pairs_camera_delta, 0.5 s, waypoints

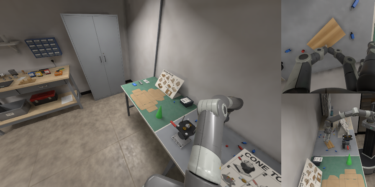R 663 278 857, -1 76 65, -16 -64 75, 0, tips 0 -12 176, 30 117 163, 0 7 178, -30 117 164. Base. Camera 904, 0 -79 -62

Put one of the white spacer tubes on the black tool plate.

position x=+47 y=+20 z=+18 grip=+27 thumb thumb_x=+0 thumb_y=-14 thumb_z=+0 index index_x=+0 index_y=+8 index_z=-7 middle middle_x=+0 middle_y=+16 middle_z=+0 ring ring_x=+0 ring_y=+8 ring_z=-7 | base forward=+0 left=+0 turn_left=+0.0
